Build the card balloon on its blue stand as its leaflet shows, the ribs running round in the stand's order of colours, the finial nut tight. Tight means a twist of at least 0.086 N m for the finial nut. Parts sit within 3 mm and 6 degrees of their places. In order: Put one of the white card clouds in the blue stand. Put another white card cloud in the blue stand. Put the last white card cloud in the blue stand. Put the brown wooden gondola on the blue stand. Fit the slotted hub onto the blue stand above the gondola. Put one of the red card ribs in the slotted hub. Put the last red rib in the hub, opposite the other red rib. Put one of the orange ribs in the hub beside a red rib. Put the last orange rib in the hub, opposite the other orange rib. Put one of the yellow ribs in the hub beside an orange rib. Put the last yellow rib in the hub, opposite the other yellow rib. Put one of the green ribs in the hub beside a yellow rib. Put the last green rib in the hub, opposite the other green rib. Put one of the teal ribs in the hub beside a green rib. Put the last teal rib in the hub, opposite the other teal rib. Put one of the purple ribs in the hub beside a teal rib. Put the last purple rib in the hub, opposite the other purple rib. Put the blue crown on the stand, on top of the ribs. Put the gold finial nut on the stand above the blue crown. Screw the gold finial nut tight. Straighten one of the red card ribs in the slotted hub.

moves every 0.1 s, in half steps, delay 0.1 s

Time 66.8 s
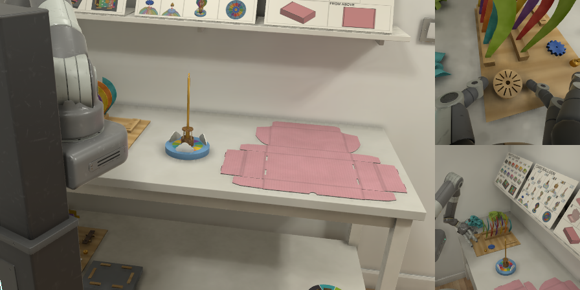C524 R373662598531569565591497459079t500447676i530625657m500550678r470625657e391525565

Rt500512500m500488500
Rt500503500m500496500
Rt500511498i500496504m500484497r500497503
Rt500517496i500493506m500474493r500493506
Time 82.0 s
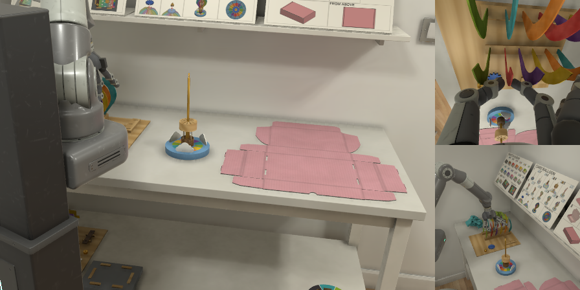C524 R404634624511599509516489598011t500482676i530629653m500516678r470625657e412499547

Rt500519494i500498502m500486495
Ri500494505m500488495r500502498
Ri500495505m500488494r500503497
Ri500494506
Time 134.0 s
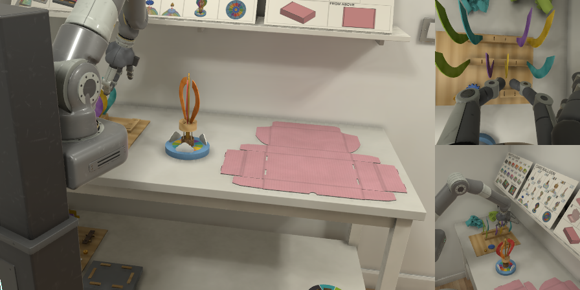C524 R412628645465593513518493598007t500483676i530624656m500514678r470625656e448509555

R500500500
R500500500500502500500
hold
hold
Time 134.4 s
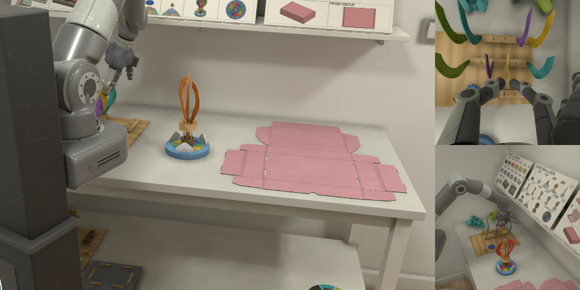C524 R412629645465593514518492598007t500483676i530624656m500514678r470625656e448509555

R493512497503500501500t500498500m500502500
R486526497506500501500
R486526500
R489520502
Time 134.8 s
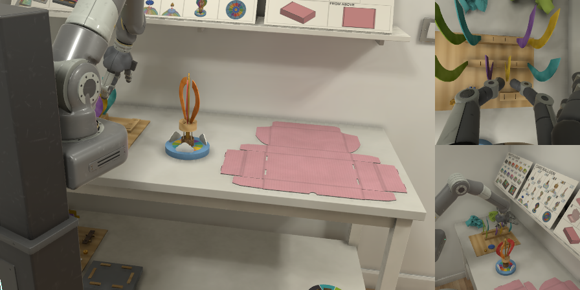C524 R410632645464592516518490598010t500482676i530624656m500515678r470625656e449510555

R491516501
R496510500
R497504499
hold
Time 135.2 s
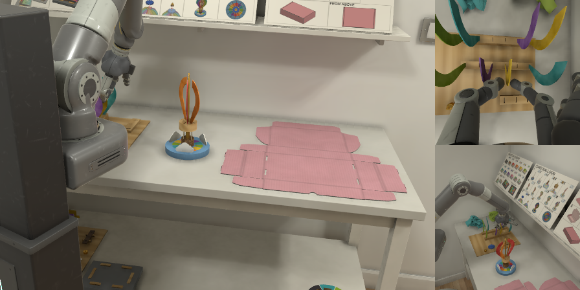C524 R408635645464592516519490598011t500482676i530624656m500516678r470625656e448511557

hold
hold
Rt500508499m500487494r500501499
Rt500519494
Rt500519493m500488495
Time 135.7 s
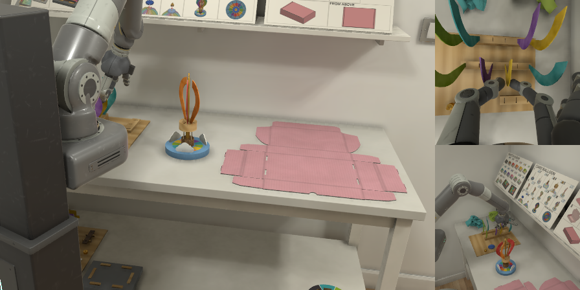C524 R408635645464592516518490598002t500485675i530624656m500510675r470626656e448511557

Rt500516494m500489496
Rt500518491m500488495
Rt500520490m500487494
Rt500521488
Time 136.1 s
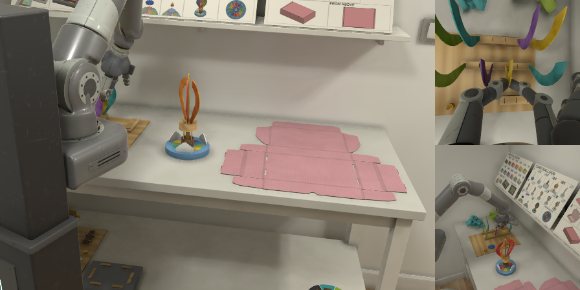C524 R408635645464592516518490598000t500492674i530624656m500511676r470626656e448511557

Rt500522487
Rt500521487
hold
hold
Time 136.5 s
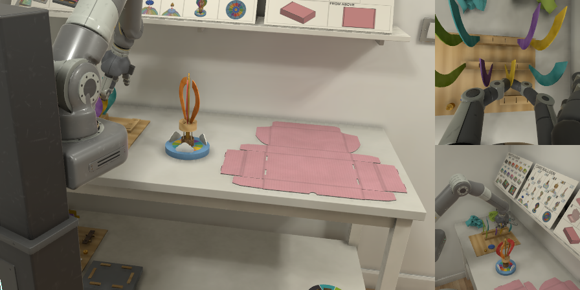C524 R408635645464592516518490598000t500495673i530624656m500514676r470626656e448511557

R502484499
R502468499
R503456498
R510454496500502500500
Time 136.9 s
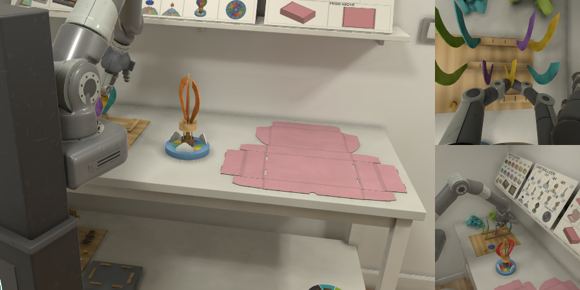C524 R408631645464592516519490598000t500496672i530624656m500515676r470626656e448510555

R532458494501506502500
R556462488502512503500
R585460482503518505500
R608458477505522504500
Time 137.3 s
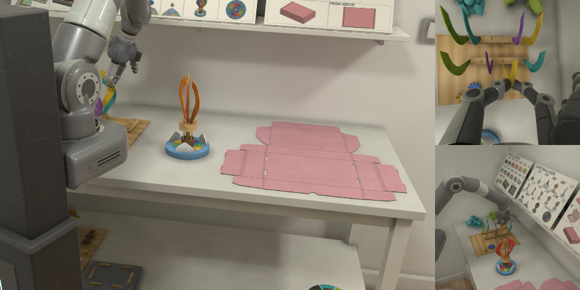C524 R417621643464591520525489596000t500496672i530624656m500515676r470626656e449504549

R619460475505524504500
R621462474505526504500
R619462475505526504500
R619462475505526504500
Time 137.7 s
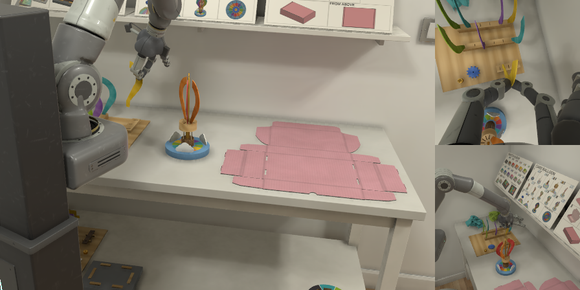C524 R444612638467589531544485589000t500496672i530624656m500515676r470626656e456498535

R621464474508526505500
R622464473507528503500
R621466471507528503500
R619468468507526503500
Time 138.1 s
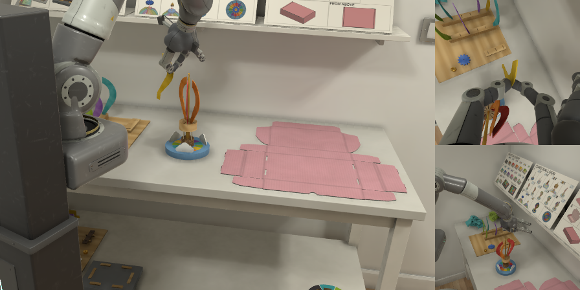C524 R471604632472586542562482577000t500497672i530625656m500515676r470626656e460494525

R612478453507526503500
R601490439505524504500
R580504424503520505500
R558518412502516506500
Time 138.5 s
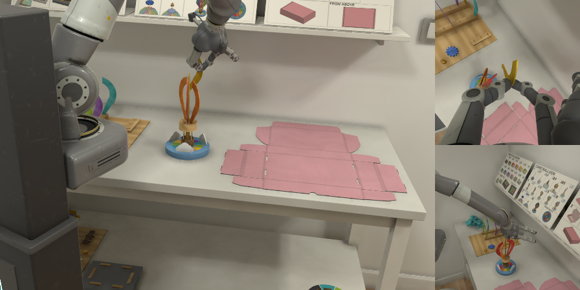C524 R494600621478583551575481563000t500497672i530625656m500515676r470626656e462493516

R531528403501512509500
R513530400499506513500
R502528416499502513500e511498465
R498524437499500510500
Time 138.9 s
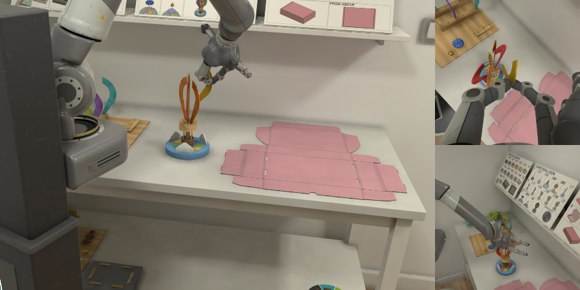C524 R501606600476581553581487557000t500497672i530624656m500516676r470626656e463491507

R496522455498498508500
R492518472499498506500
R494516487
R495512496499500503500
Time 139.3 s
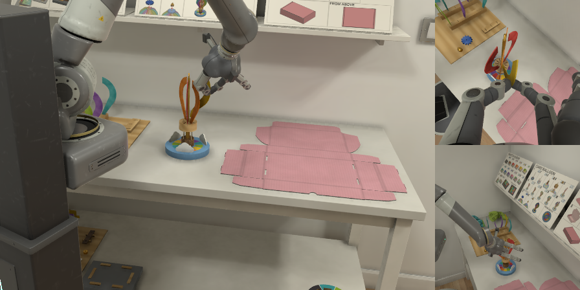C524 R499610591472580553581491557000t500497672i530624656m500516676r470626656e465491502

R497508499
hold
hold
hold
R498500501502500496500
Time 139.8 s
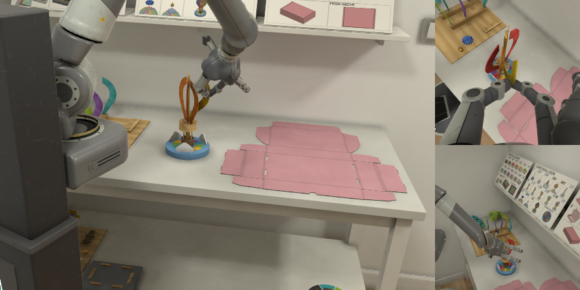C524 R499612591471580553582492557000t500497672i530624656m500516676r470626656e466491502

R498502501505500492500
R496502500506498491500
R497502499506498491500
R498506501
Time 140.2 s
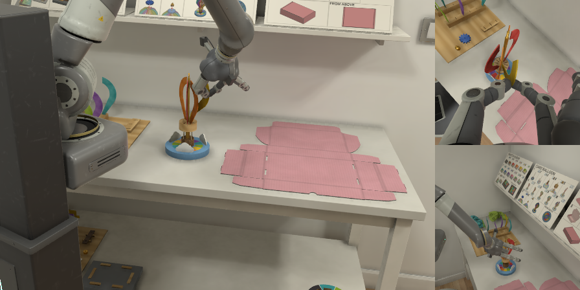C524 R499612591474580555581486558000t500497672i530624656m500516676r470626656e465491502

R498510501
R500510500
R502506499
R502502496
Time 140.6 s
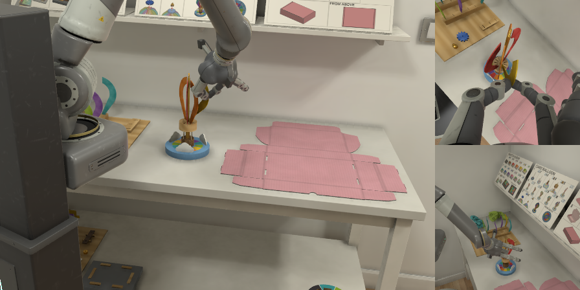C524 R498614591476579556580484558000t500497672i530624656m500516676r470626656e465491501

R504500495
R504500495499500498500
R504502495
R504502495
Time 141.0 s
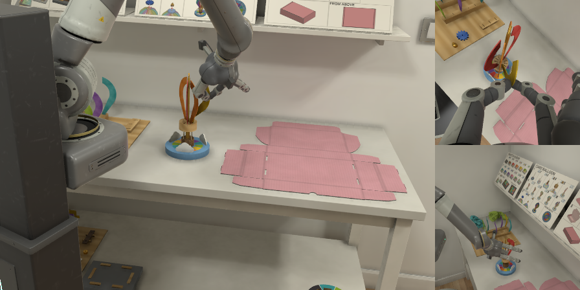C524 R499614590476580556580484557000t500497672i530624656m500516676r470626656e465491501

R505500497497498499500
R508496509494484494500
R511494521491468489500
R513496528491460489500
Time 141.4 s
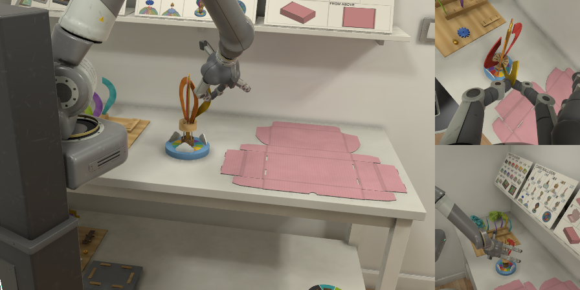C524 R500614590475581553577483562000t500497672i530625656m500516676r470626656e466491502

R508494528490462488500
R492492524486476481500
R473490522484492475500
R470492516486500478500
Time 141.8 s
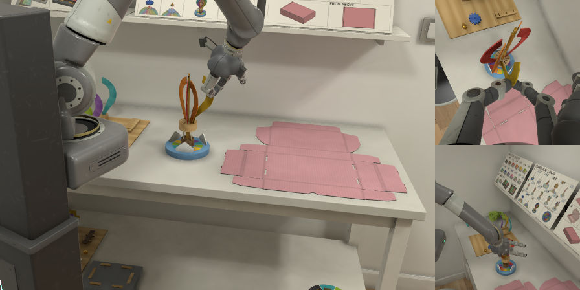C524 R502613596472588539556482581000t500498671i530624656m500517676r470626656e468494509

R479498508490502485500
R490504504
R496504500499500498500
hold
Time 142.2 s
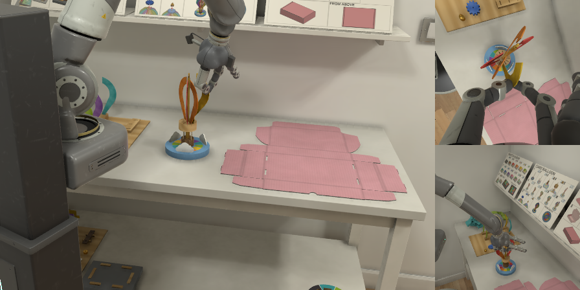C524 R498611598483593532554481582000t500500670i530624656m500518677r470626656e460490511

hold
R497494499500502500500
R498486497501504502500
R500492488507512507500
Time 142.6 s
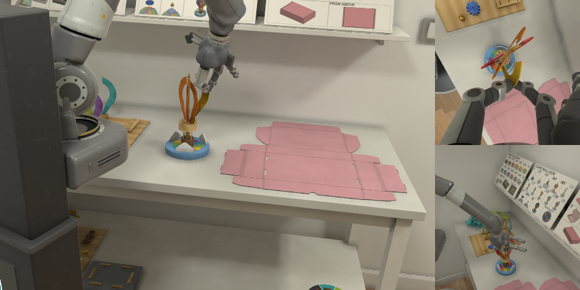C524 R497610598483593533555481581000t500500670i530624656m500518677r470626656e460490511

R503504482514522510500
R502514477517526513500
R499514477517528513500
R500512481515524512500
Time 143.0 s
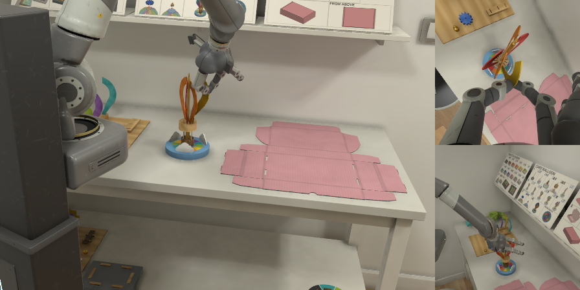C524 R497612594482588545569478569000t500500670i530624656m500518677r470626656e459489506

R500508486513516509500
R501506490508512505500
R500504493504508502500
hold
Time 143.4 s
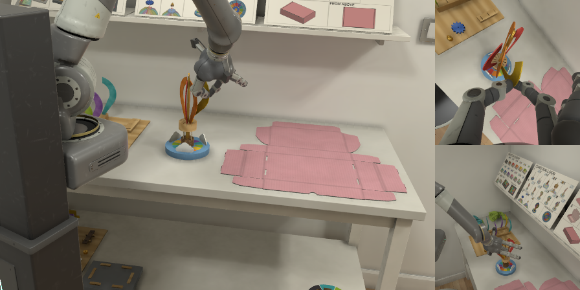C524 R498613592484583553578477558000t500500670i530624656m500518677r470626656e459488503

R500502500501500502500
hold
hold
hold
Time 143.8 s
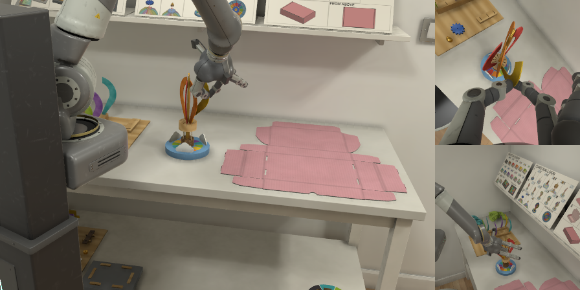C524 R498613592484583554578477558000t500500670i530624656m500518677r470626656e459488502

R496500500504504500500
R494500499507510500500
R495498496509512499500
R495500496507510500500
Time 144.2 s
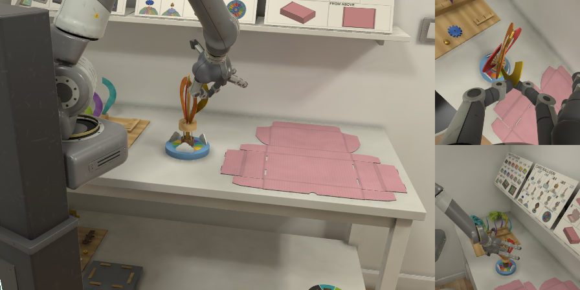C524 R497613591486581558581475553000t500500670i530624656m500518677r470626656e458488501

R496506498506506501500
R499512498
R502510499
R500506500
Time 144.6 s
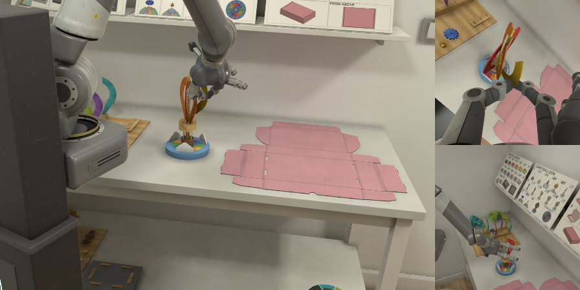C524 R497615591488579561583474549000t500500670i530624656m500518677r470626656e458488500

R501502497
R502502496499500498500
R504502495
R504502495497500499500
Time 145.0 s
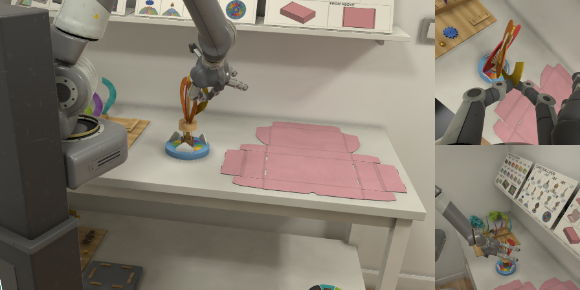C524 R497615591489579561583474549000t500500670i530624656m500518677r470626656e459488500

R506500494
R505500497496498498500
R509498506494484494500
R513494520492468491500
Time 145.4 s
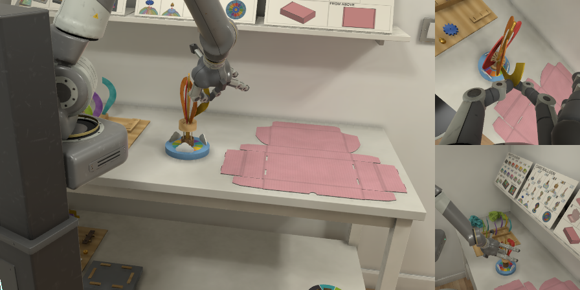C524 R498615590489580558581474552000t500500670i530624656m500518677r470626656e459488500

R514494526491460489500
R509494525489462486500
R491492523484476482500
R477490519482492476500
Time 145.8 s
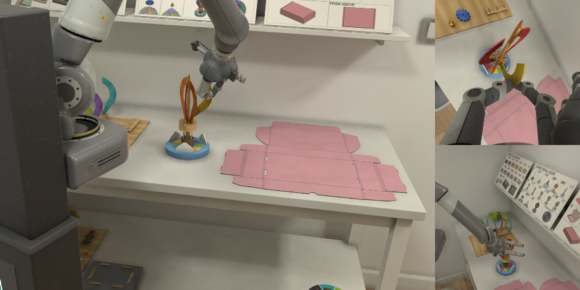C524 R500614595482586548561472574000t500501670i530624656m500518677r470626656e463490504

R473494517486500478500
R480500510490502485500
R492506505
hold
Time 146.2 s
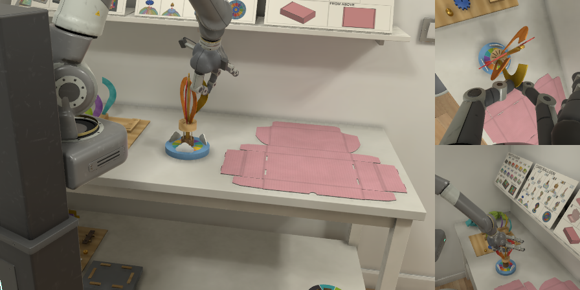C524 R496612597494591540557470577000t500502669i530624656m500519677r470626656e454488508

hold
hold
R496494498
R495486496501504502500
R498492489506512506500
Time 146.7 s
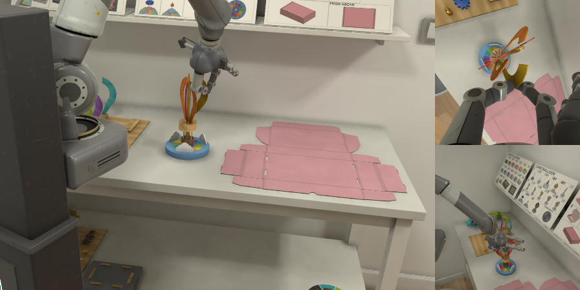C524 R496612597494591540557470577000t500502668i530624656m500520678r470626656e453487508

R501504483511520510500
R502510480515526512500
R501512478516528511500
R499512479513524509500
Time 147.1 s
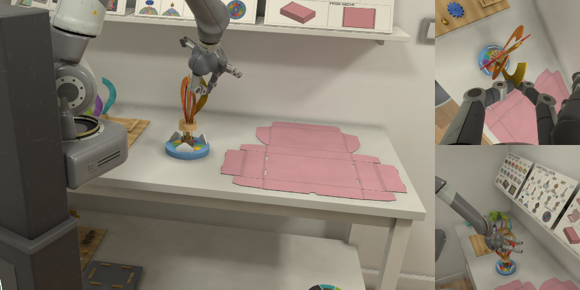C524 R496612595494588547569469566000t500502668i530624656m500520678r470626656e452486505

R500508486510518505500
R502506492508512505500
R498504494504506502500
hold
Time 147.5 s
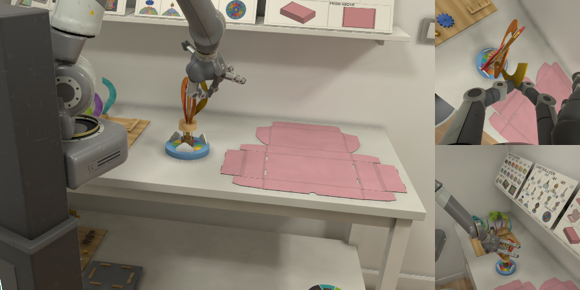C524 R496614591498583555579468552000t500502668i530624656m500520678r470626656e452486502

R500500500500502500500
hold
hold
hold
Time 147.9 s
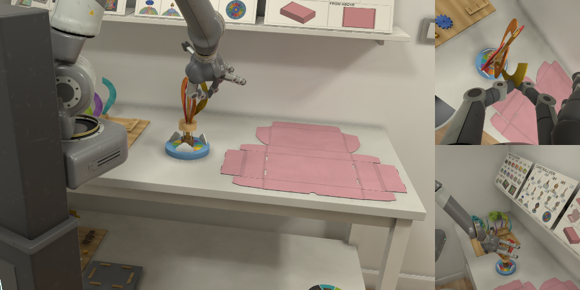C524 R496614591498583555580468551000t500502668i530624656m500520678r470626656e451486502

hold
R498500497506504501500
R495500496510508501500
R494500494510510501500
R495502496507510500500
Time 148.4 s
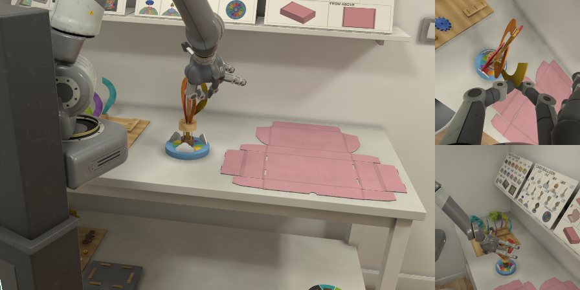C524 R496614591500581559581466547000t500503668i530624656m500520678r470626656e451485501

R498506497504506500500
R499510498503502501500
R500510500
R502506499
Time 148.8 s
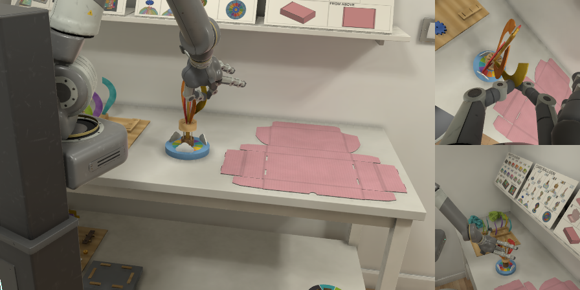C524 R495615590502579562584465542000t500503668i530624656m500520678r470626656e451485500

R502502496
R502502496499500498500
R504502495
R504500495497500499500
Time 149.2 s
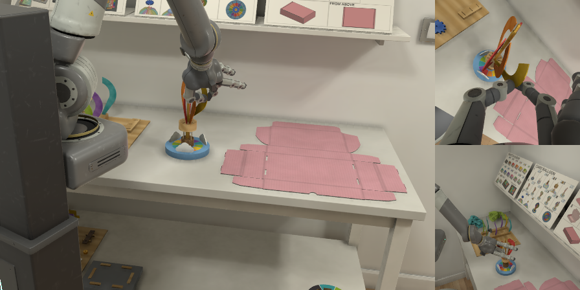C524 R496616590503579562584464542000t500503668i530624656m500520678r470626656e452486499

R504500495
R505500497498498497500
R510498505494484494500
R513494518490468492500
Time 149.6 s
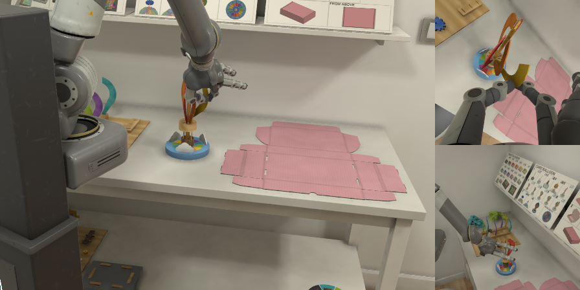C524 R497616589503580561583464543000t500503668i530624656m500520678r470626656e452486500

R515496524489460490500
R509496522488462489500
R494494520484476482500
R480492520481492477500
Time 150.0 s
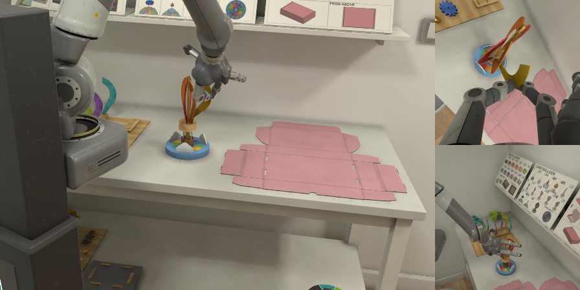C524 R499615593494584554565463566000t500503668i530624656m500520678r470626656e457488503

R473494517484500479500
R480500513489500486500
hold
hold
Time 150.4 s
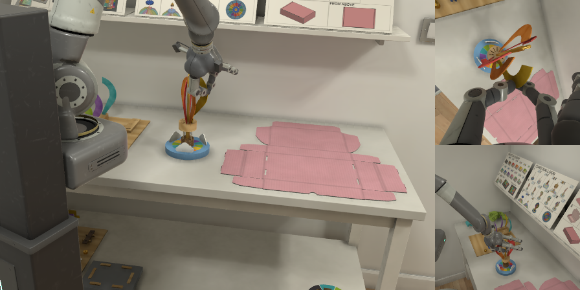C524 R496613596505589545557461572000t500504667i530624656m500520678r470626656e448486507

R496506500
R496506500
R497504499
R497496499500502500500
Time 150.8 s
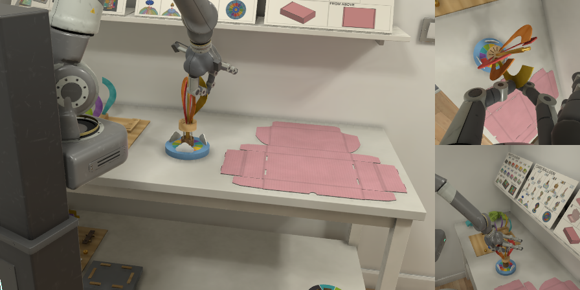C524 R495613596505590544557461572000t500505667i530624656m500521678r470626656e448485507

R496488498501506502500
R496492490506516506500
R497502483511524510500
R496508479515530512500
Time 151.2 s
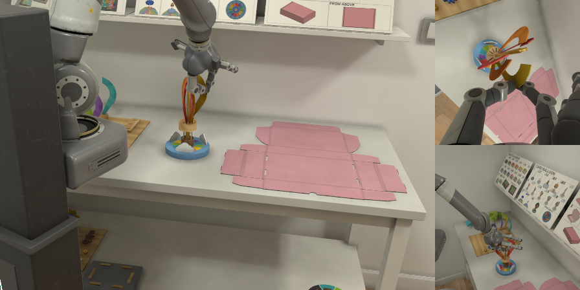C524 R495612596506589545562461568000t500504667i530624656m500520678r470626656e446485506

R496510479516532511500
R497510481515526509500
R499506487510520505500
R499504491507514503500
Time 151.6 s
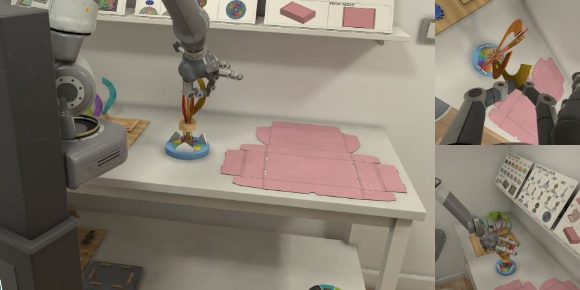C524 R494614591510584554578460548000t500504667i530624656m500520678r470626656e444484502

R498504494504508502500
hold
hold
hold
